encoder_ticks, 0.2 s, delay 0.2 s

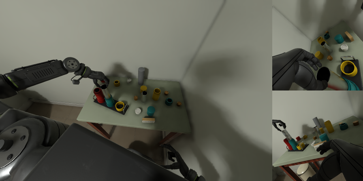R joints -50 13 5 124 94 -56 -21, 197 -86 103, -17 92 -35, 98 18 0, 76, tips 13 -5 104, 20 84 105, 5 84 105, -8 34 56, -18 33 50. L joints 97 98 -108 113 115 -49 -49, 397 377 240, 5 -6 -100, -63 77 -7, 33, tips 13 -15 104, 20 -60 105, 5 -61 106, -8 -33 54, -18 -33 49. Torso joints 875. Base. Head 23 52. Camera 120 31 679, 57 24 -78, 39 -92 0
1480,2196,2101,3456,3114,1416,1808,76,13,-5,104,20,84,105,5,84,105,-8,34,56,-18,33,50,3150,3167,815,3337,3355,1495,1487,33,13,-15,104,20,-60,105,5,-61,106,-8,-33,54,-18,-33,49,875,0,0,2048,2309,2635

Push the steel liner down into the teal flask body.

1480,2196,2101,3456,3114,1416,1808,76,13,-6,104,20,84,105,5,84,105,-8,34,56,-18,33,49,3152,3168,816,3335,3365,1493,1477,13,13,-26,104,20,-52,105,5,-52,106,-8,-33,55,-18,-33,50,875,0,0,2048,2309,2635
